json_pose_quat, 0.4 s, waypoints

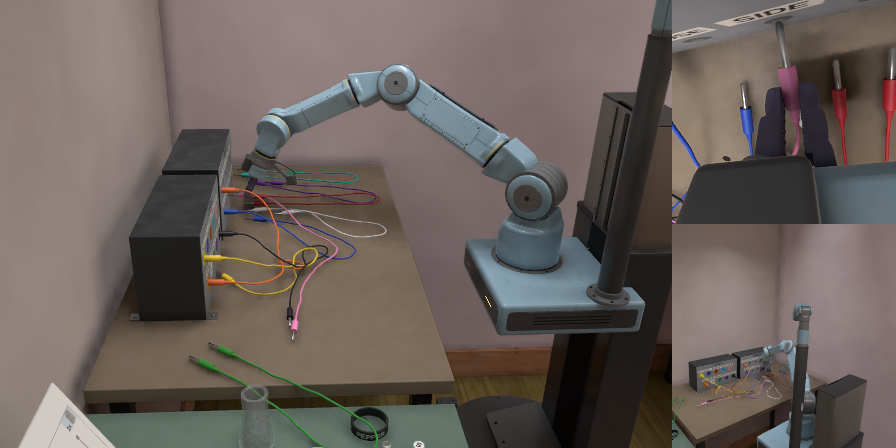R 737 -258 60, 41 0 -91, 0 -100 -1, 12. Base. Camera 621 1401 748, -6 -90 -43, -100 7 1
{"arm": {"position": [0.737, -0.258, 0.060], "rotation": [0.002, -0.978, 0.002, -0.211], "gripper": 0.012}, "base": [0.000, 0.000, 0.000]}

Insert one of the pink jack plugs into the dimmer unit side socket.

{"arm": {"position": [0.759, -0.258, 0.060], "rotation": [0.001, -0.977, 0.006, -0.211], "gripper": 0.000}}
